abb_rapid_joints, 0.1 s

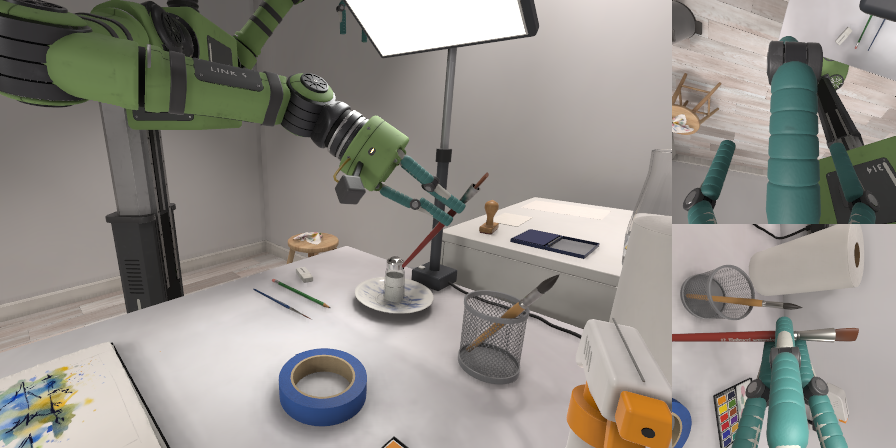R joints 16 77 -30 114 22 -47 -34, 554 -433 231, 82 -19 -55, 57 7 82, 14. L joints 143 9 -119 70 -36 95 -130, 455 36 524, 0 0 -100, 0 -100 0, 102. Torso joints 776. Camera 430 -883 336, -4 96 -27, 100 5 0
T_ROB_R: MoveAbsJ [15.9,77.0,-30.5,113.8,21.6,-47.3,-34.2], vmax, fine, tool0;
T_ROB_R: g_MoveTo 14.1;
T_ROB_L: MoveAbsJ [142.6,9.0,-119.0,70.3,-36.4,95.0,-130.1], vmax, fine, tool0;
T_ROB_L: g_MoveTo 102.0;
Set_torso [775.7];

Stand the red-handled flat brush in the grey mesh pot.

T_ROB_R: MoveAbsJ [21.8,65.3,-31.8,100.3,7.9,-39.2,-39.1], vmax, fine, tool0;
T_ROB_R: g_MoveTo 0.3;
T_ROB_L: MoveAbsJ [142.6,9.0,-119.0,70.3,-36.4,95.1,-130.1], vmax, fine, tool0;
